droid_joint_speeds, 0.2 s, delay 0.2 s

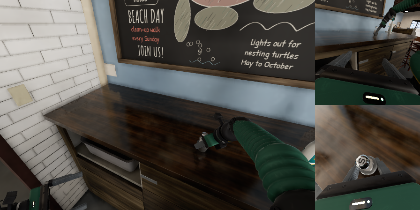R joints -3 16 -18 96 33 47 124, 595 -227 372, 48 21 -85, 40 -91 0, 57. L joints 73 27 17 121 58 89 23, 386 291 356, 51 -84 -19, -86 -49 -15, 110. Torso joints 644. Base. Head 0 31. Camera 122 2 894, 85 0 -52, 0 -100 0

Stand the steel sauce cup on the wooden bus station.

[-0.01, 0.00, 0.00, 0.00, 0.00, -0.02, 0.00, 0.26, 0.00, 0.00, 0.00, 0.00, 0.00, 0.00, 0.00, 0.00, 0.000, 0.000, 0.000, 0.00, 0.00, 0.00]
